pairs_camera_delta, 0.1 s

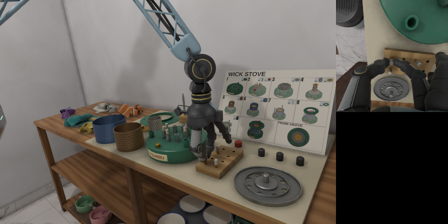R 122 136 714, 11 95 28, 62 -29 73, 6, tips 0 -17 175, 30 115 165, 0 12 177, -30 115 165. Camera 419, -12 -95 -28

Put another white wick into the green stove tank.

position x=-8 y=-35 z=-6 rotation rx=-0.1 ry=-1.8 rz=-1.0 grip=-6 thumb thumb_x=+0 thumb_y=+11 thumb_z=-4 index index_x=+0 index_y=-8 index_z=+5 middle middle_x=+0 middle_y=-17 middle_z=-7 ring ring_x=+0 ring_y=-8 ring_z=+5
